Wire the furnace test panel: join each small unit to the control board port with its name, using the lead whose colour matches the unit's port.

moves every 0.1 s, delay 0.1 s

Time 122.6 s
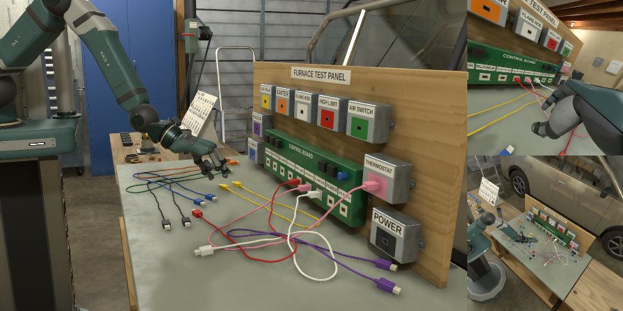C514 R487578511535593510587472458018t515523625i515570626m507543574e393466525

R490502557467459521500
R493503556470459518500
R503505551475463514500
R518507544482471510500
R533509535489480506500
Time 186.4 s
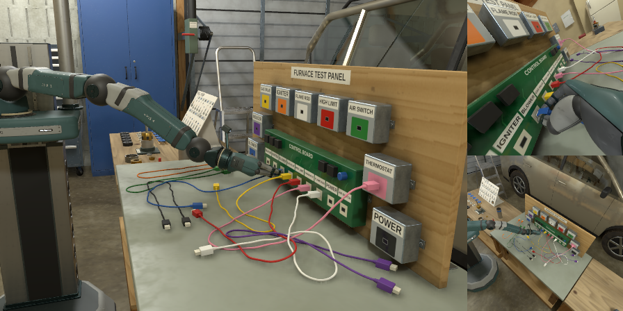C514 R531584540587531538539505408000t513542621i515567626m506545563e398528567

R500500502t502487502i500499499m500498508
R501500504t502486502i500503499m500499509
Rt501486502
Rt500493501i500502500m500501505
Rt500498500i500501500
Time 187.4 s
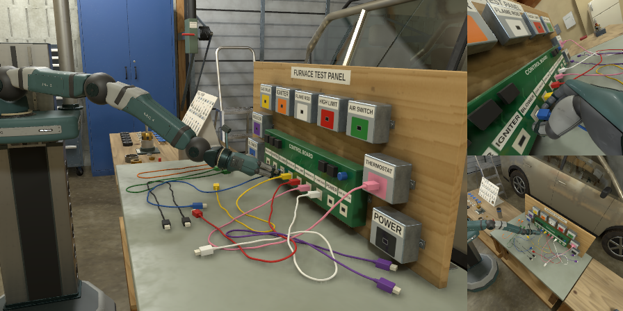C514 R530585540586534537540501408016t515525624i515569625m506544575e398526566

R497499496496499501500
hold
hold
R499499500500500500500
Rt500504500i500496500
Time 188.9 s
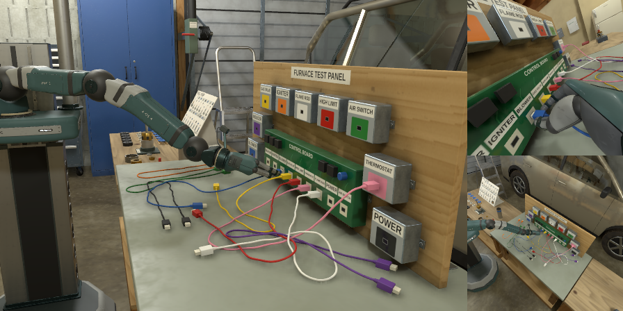C514 R529585538585537536540497408005t515534624i516564626m506544574e397525566

Rt502517494i503482494m500500497
R500499501m500500497
R500499503i502483494m500500497
R501499505t501516494m500500497
R501499506500499500500m500500497
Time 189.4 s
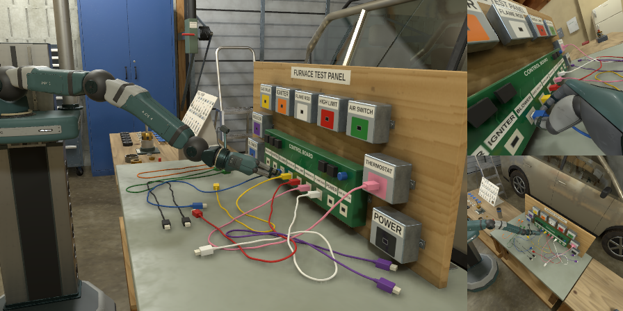C514 R529585538585537536540497409003t516535624i516562625m506544570e397525566

R501500506
R502500506m500500497
hold
Rm500500497
R502500506
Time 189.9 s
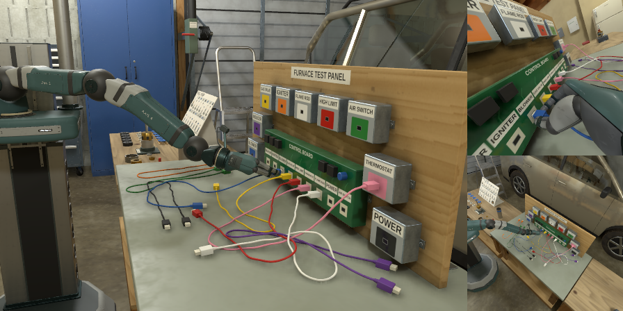C514 R529584539585537537541497409003t516535624i515563625m507544565e398525566

hold
Rt501515495m500501498
hold
Rt502525489i505471487m500501500
R502501507t505538479i509460477m500500501
Rt505538478i509459476
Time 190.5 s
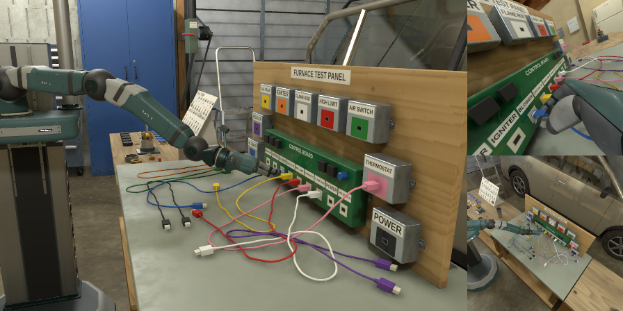C514 R529585539585537537541497409003t516536623i516563625m507545563e398525566

Rt505538478
R503500508499499500500m500500499
R504501509
R505501510500499500500
R506501511
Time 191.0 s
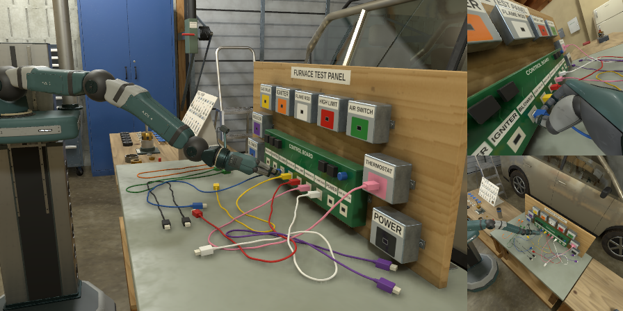C514 R529585539585537537541497409002t516538623i515564625m507545563e398525566

R506502512500498500500
R506503513t505536480
R506503512t505537478
R508503510
R509502509
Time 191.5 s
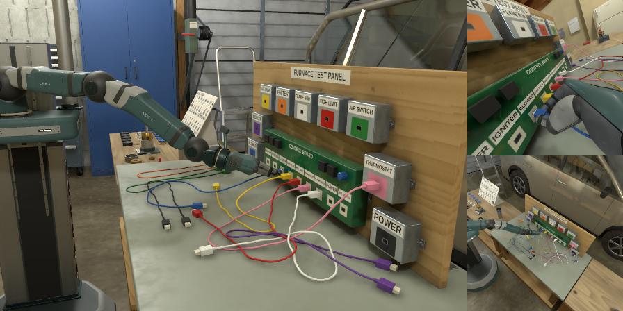C514 R529585539585537537541496409001t515538623i515564625m507545562e398527566

R509499510
R508498512
R507499515
R506501515
R507503514
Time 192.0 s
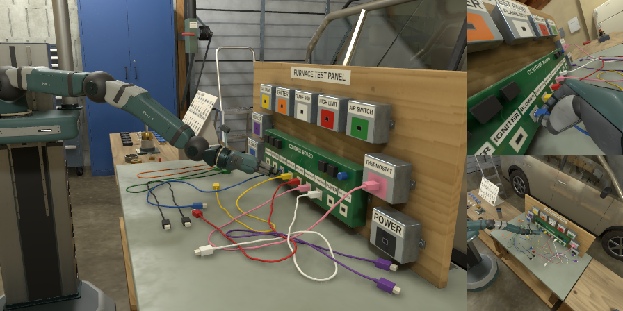C514 R529584540585537537541497409000t515540622i515566625m507545562e398526566

R508504512
R509504509
R510502508
R510500509
R510499512
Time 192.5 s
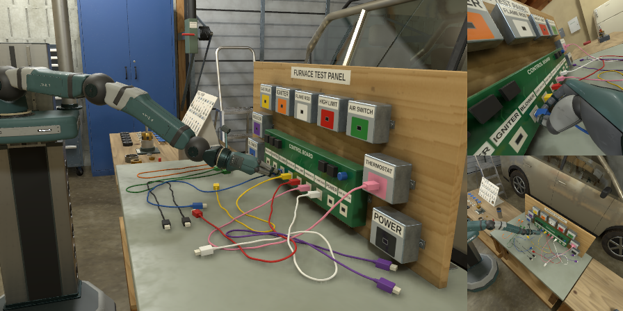C514 R530584540585537537541497409000t514540622i515566625m507545562e398528566

R508500515
R506501513
R504501509t507533480
R502501505500500500500
R500502502
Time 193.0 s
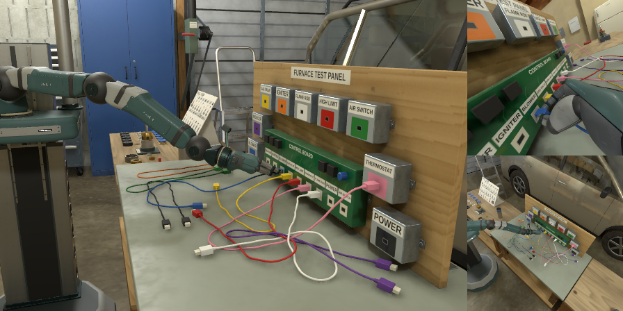C514 R530584540585537537541497409000t515541622i515567625m507545562e398527566

R500501501
R500501502
R500501501500500500500
hold
hold
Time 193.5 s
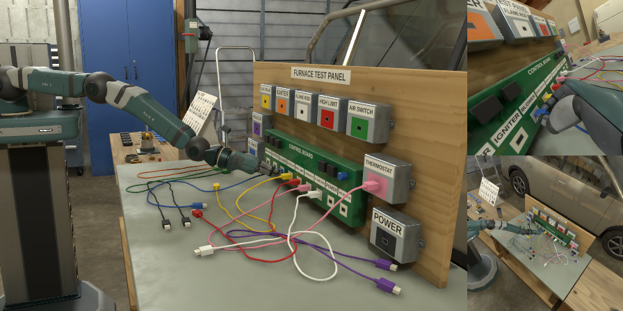C514 R530584540585537537541496409001t516540622i515566625m507545562e398527566

Rt502519492i504476492
R499500501t500501500i500501500
R497498501t500499500i500503500
R494494500t500498499i500505500
R486486500t500497499i500504500
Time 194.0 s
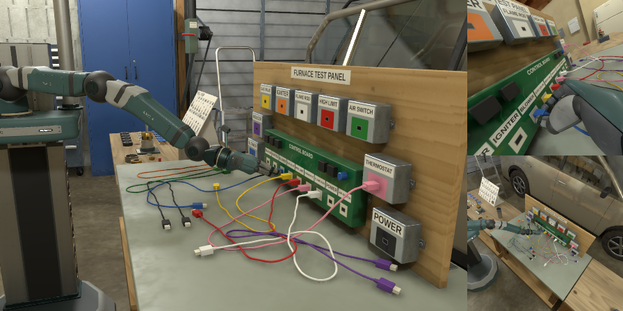C514 R529584539585537537541497409004t516537623i515568625m507545562e398526566

R479480501500501500500t500500499i500500499
R478481502t500490501i500503500m500499504
R482486502t499490502i500499500m500498507
R490492502t499490502m500498508
R496497502i500499500m500499507
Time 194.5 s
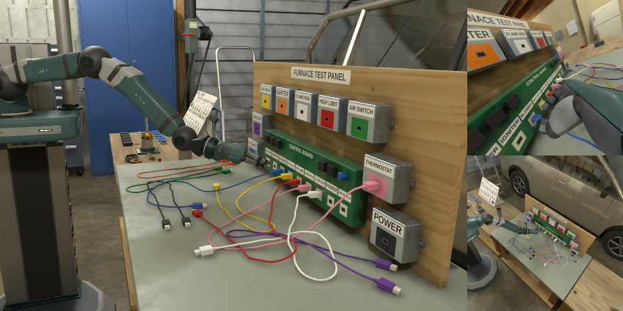C514 R520576539586537536540496408015t515527624i515570625m507543569e395506566

Rt500497500m500500502
Rt500498500m500500502
Rm499500502
hold
R497500499m500501502
R490500496500501500500
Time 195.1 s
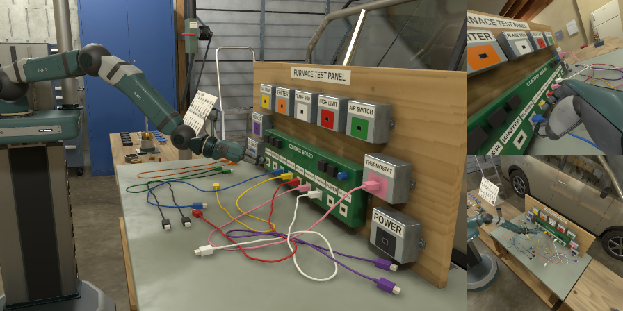C514 R519576540586537536540497408018t515524624i515571625m506543573e395506566

R479499493500502500500m500501501
R466499489500503500500
R455500486500504500500
R447500484500505500500
R445500482500505501500
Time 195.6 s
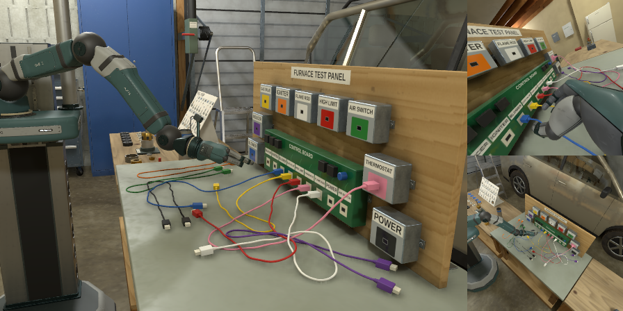C514 R503576534587537532535496407018t515524624i515571625m506543574e390493562

R445501478500506501500
R449502473500507503500
R453504467500507505500
R458507461499508506500
R462511457499508507500
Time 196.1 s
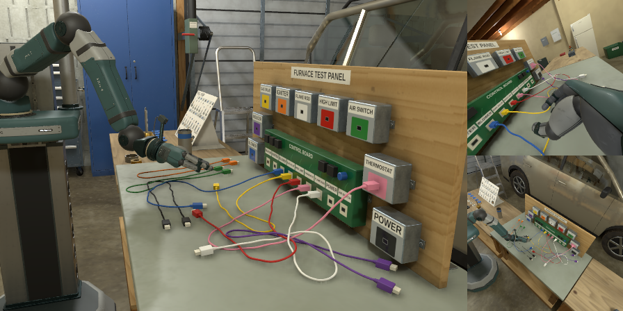C514 R476577520589541521524498403018t515524624i515571625m506543574e381483555

R467514460500507507500
R471517466500506507500
R478516476500505505500
R486514485
R493509492500502501500
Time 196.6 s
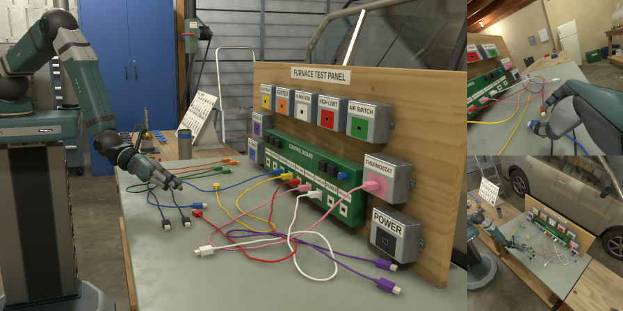C514 R462585503586551511514499401018t515524624i515571625m506543574e377484547

R496505496
R498502498
hold
R500500500
hold
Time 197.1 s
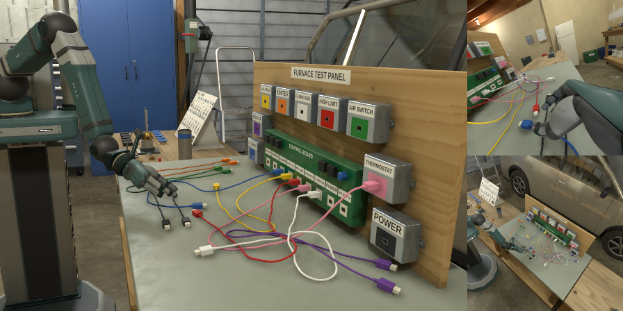C514 R460587501585551510513499401018t515524624i515571625m506543574e378485546

R499500500
hold
R500500500
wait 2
R504502500t501501500i501498500
R510504501500499500500t501507499i501492499m500500498
R519507501500498500500t500502500i500497500m500501500
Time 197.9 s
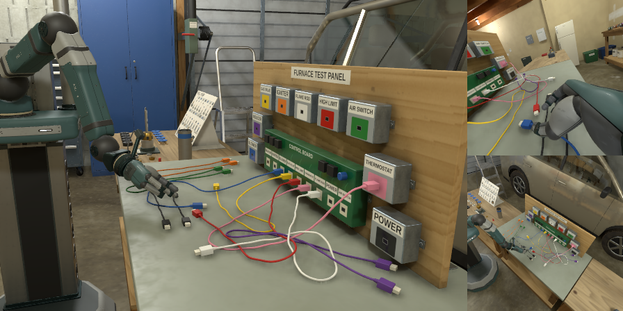C514 R462588502585551511513499401016t515525624i516568625m506543574e378486547

R524509501500498500500t501509498i501492498m500500498
R524511501500498500500t500501500i500499500m500500501
R519512502500498500500t501507498i501492498m500500498
R512512501t499495501i499504501m500500502
R505511500
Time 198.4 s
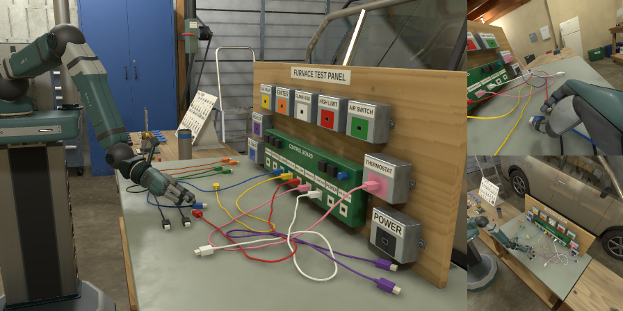C514 R473594502585551514517499401006t516532623i516561624m506544572e383495547

R501509500t499494502m500500502
R500505500500500500500
hold
R499501499
Rt500507500i500497500
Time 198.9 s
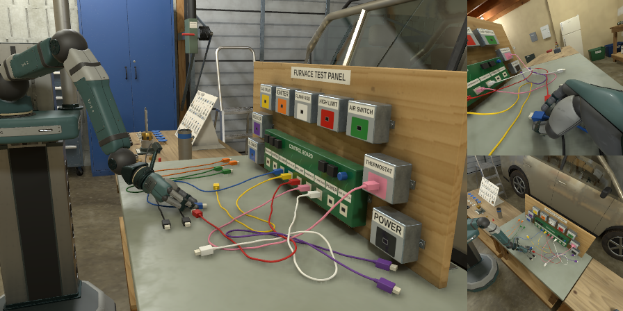C514 R473597503585551514517500401015t515526625i515567625m506544574e384497547

hold
R500499500i500496501
Rt500505500i500496501
Rt500505500i500495500
Rt500501499i500497499
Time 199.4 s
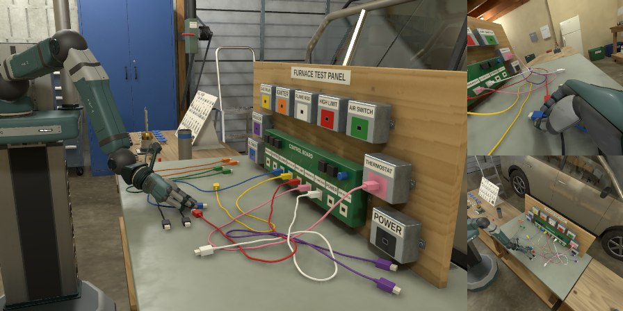C514 R473597502585551514517499401006t515533625i515563626m506544574e384497546

Rt501507497i501491497m500500499
Rt501514495i502485495m500500497
R500500500t502519493i503481493
Rm500500497
Rm500500497
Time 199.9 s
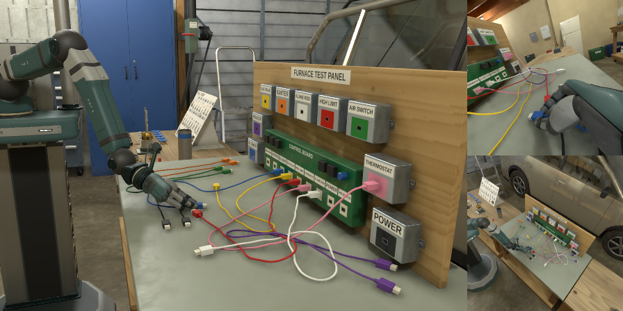C514 R473597502585551514517499401004t515534624i515561625m506544572e384497546

Rm500500497
Rm500500497
hold
R500498500m500500497
R500495500
R501488502
R503479503500499500500m500500497
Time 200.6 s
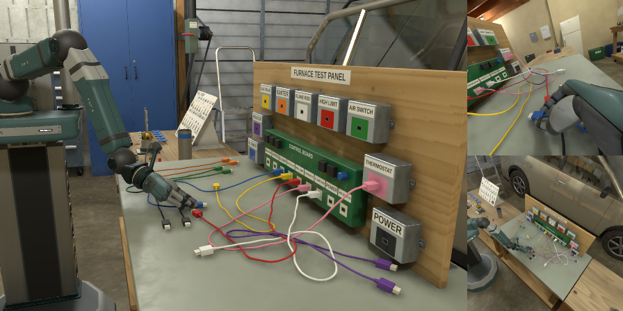C514 R473596502585551514517499401004t515534624i515561625m507544567e384496547

R506464506
R508450508500498499500
R512440512500498498500m500501498
R516436515501497497500
R520436519501497497500
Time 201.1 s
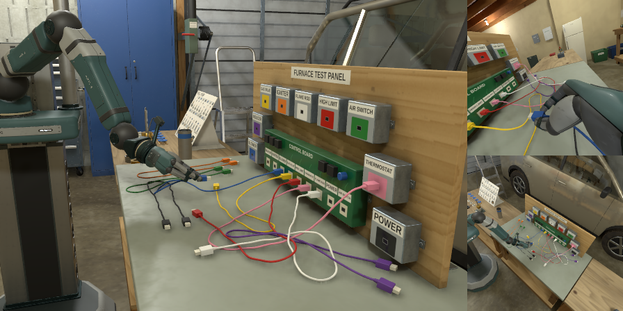C514 R478572507585549517520499402004t515534624i515561625m507545563e377478554

R523439521501496497500
R524443522501496496500
R522450520501497496500
R516462516501497497500
R510475511501498498500
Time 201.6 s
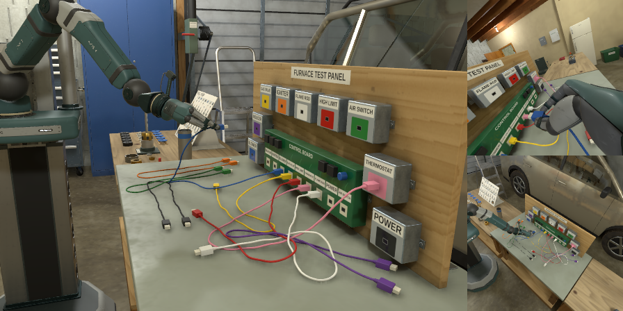C514 R488544516587544522525500403004t515534624i515561625m507545562e373468561

R506488505
hold
R500500500
hold
hold
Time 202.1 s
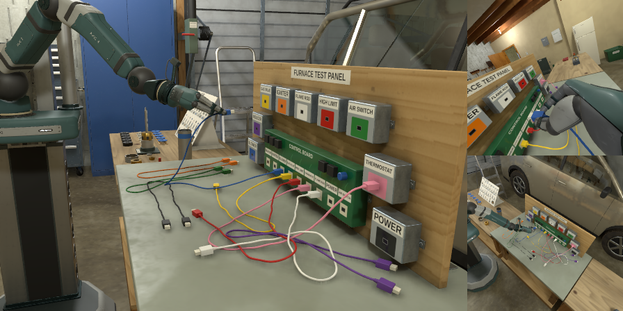C514 R491538519587542524526500404004t515534624i515561625m507545562e371466563

R500500500
hold
B493500500
B481500500
B467500500
B455500500
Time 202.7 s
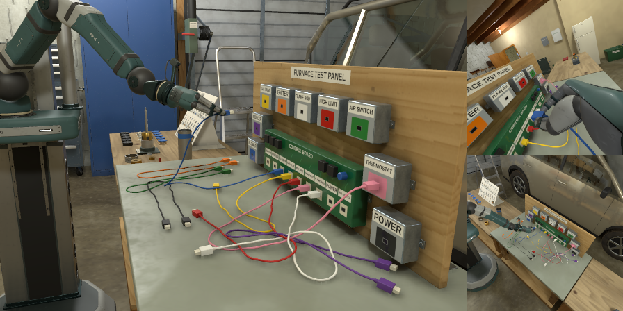C514 R490538521587542524526500404004t515534624i515561625m507545562e370466566

B446500500
B439500500
B435500500
B435500500
B439500500
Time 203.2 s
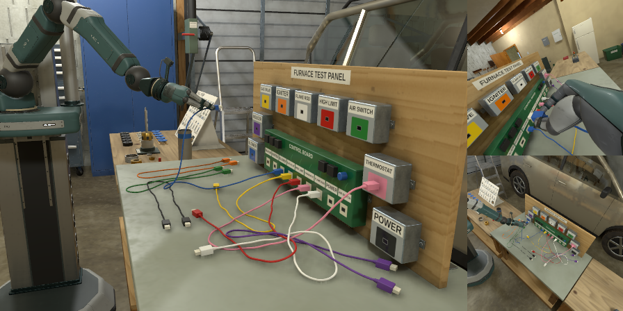C514 R480538552587542524526500404004t515534624i515561625m507545562e359466600

B445500500
B453500500
B465500500
B478500500
hold
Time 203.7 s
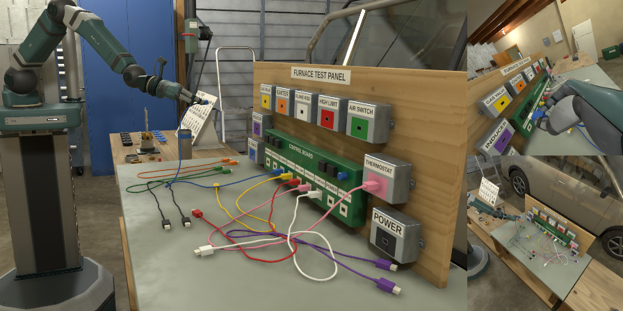C514 R472537576587542524526500404004t515534624i515561625m507545562e353466621

hold
hold
hold
hold
hold
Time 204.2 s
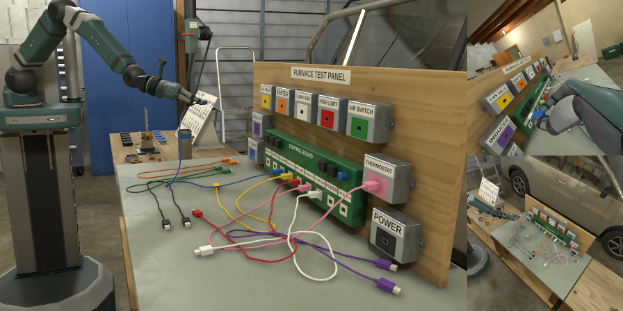C514 R472538577587542524526500404004t515534624i515561625m507545562e352466621

hold
hold
R500501501
R502507502
R505515505500499499500
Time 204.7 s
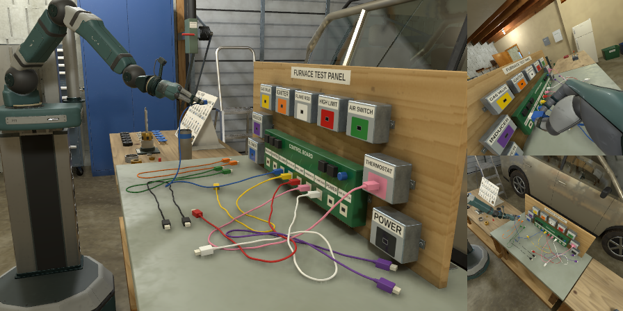C514 R472539577587542524527500404004t515534624i515561625m507545562e353467621

R511529510501498498500
R515541514501498498500
R518551517501497497500
R520556519501497496500
R521557520502497496500
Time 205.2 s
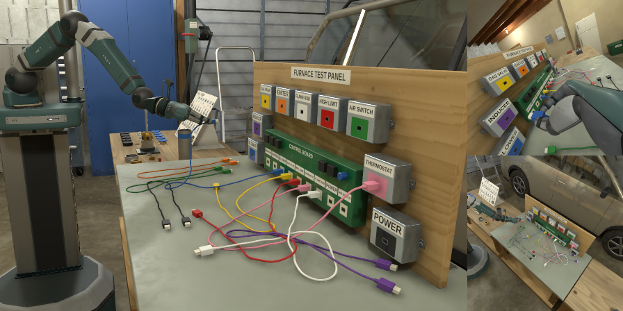C514 R480560584588538528531500405004t515534624i515561625m507545562e365482620

R521556520502497497500
R521550518501497497500
R522541516501497497500
R524529511501498498500
R524518507501498499500
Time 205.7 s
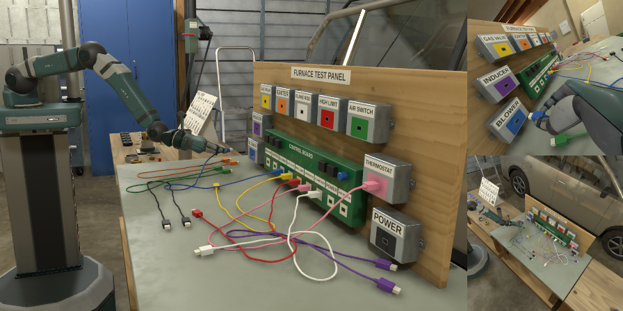C514 R492584594588533534536501407004t515534624i515561625m507545562e376507621

R522509503
R519505501500499500500
R514502500
R508501500
R503500500
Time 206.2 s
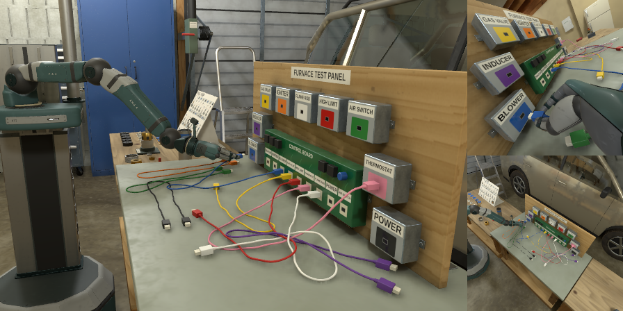C514 R501587595588533536537501407004t515534624i515561625m507545562e378518622

R502500500
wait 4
R500500500
hold
hold
hold
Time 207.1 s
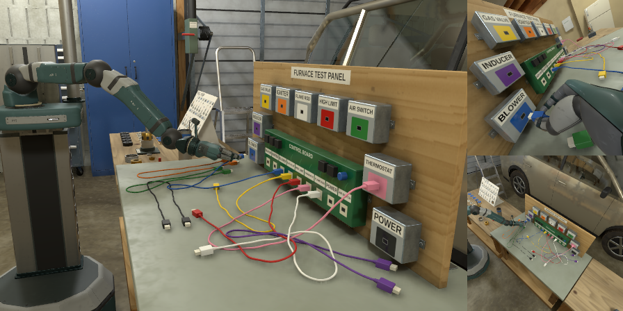C514 R502588595588533536537501407004t515534624i515561625m507545562e378519622

R503500501500500500500
R507500502
R509500502501500499500
R509500502
R507500502501500500500
R505500501
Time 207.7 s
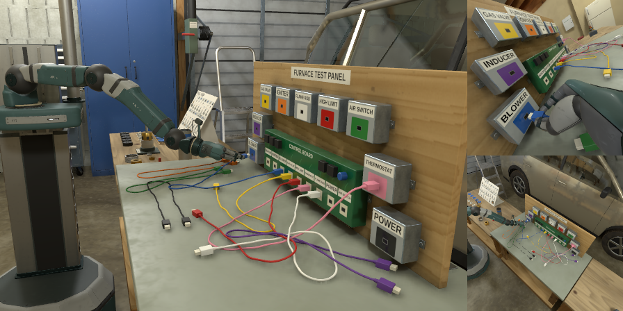C514 R505588596588532536538502407004t515534624i515561625m507545562e378523623

R504500501500500500500
R503500501
R503500501
R503500501500500500500
hold
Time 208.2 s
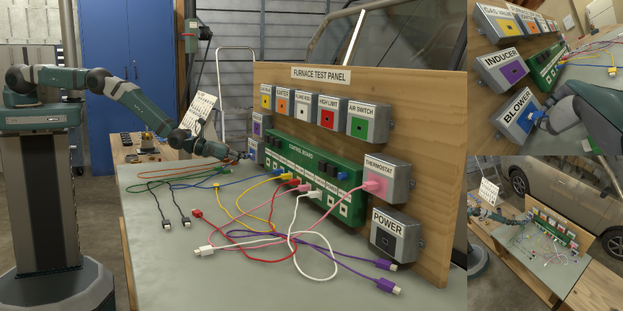C514 R508588597587532537538502408004t515534624i515561625m507545562e379526624

hold
R502499500
hold
R502498500
R502497501
